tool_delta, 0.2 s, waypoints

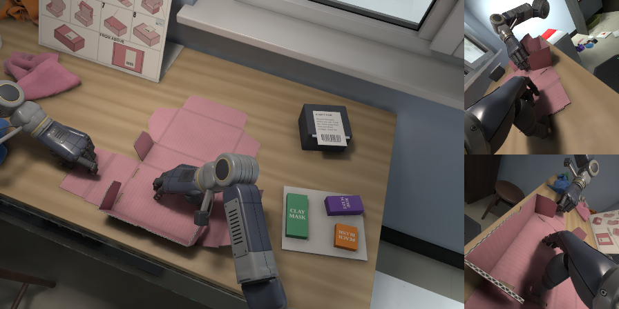R -62 792 400, -2 100 2, -94 -3 35, 96, tips 15 -11 122, 21 106 124, 4 106 125, -13 107 121, -28 104 102. L -312 803 485, 20 98 -8, -91 22 35, 30, tips 16 -15 107, 16 -77 107, 6 -44 74, -10 -40 66, -22 -39 60. Base. Camera 807, 7 82 57, 100 -8 0

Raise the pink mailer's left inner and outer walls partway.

R501500511503501500500t500503500i500500500m497499502l500500500 L499498493500500500499t499499499i500500500m500500500r500500500l500500500 B500500500
